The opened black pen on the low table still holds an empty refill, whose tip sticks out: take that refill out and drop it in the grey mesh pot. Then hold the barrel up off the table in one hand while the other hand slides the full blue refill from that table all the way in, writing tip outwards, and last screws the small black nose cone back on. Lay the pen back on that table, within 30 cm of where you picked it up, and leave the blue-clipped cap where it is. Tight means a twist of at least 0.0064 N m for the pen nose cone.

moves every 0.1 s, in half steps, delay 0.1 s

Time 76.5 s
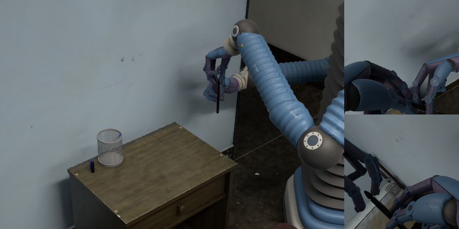C533 R546746663483499401401500517006t516531644i524552642m507552641r490536558e696742741 L545729662503600497579496438017t514474644i523442642m506442642r492468571e602707537

L503496503499454501500
L504496504499442501500
L504498504497436503500
L502496504497438503500e509532561
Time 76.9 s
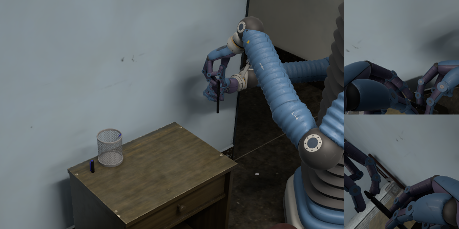C533 R546746663483499401401500517006t516531644i524552642m507552641r490536558e696742741 L546729662503600497596496472017t514474644i523442642m506442642r492468571e605714546

L502496504497446503500
L501496501497458503500
L503498500499476501500
hold
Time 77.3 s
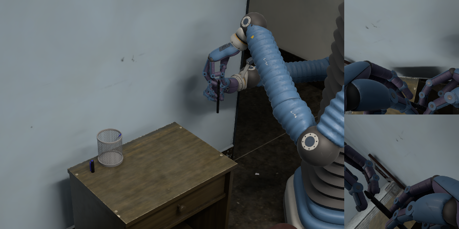C533 R546746664483499401401500517006t516531644i524552642m507552641r490536558e696742740 L546728663503600497600498502017t514474644i523442642m506442642r492468571e606718555

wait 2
Lt501497500i500501500m500501500
hold
Lt501497500
Rt500516499 Lt500497500i500501500m500501500
